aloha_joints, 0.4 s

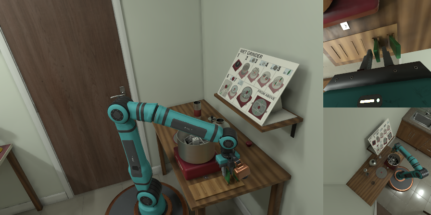R joints 7 -10 121 0 69 61, 525 -59 77, 0 0 -100, 93 37 0, 28. Camera 385 -924 926, -16 88 -45, 99 12 -12
[0.128, -0.182, 2.113, 0.005, 1.208, 1.063, 0.26]

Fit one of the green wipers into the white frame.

[0.127, -0.179, 2.121, 0.005, 1.197, 1.064, 0.26]
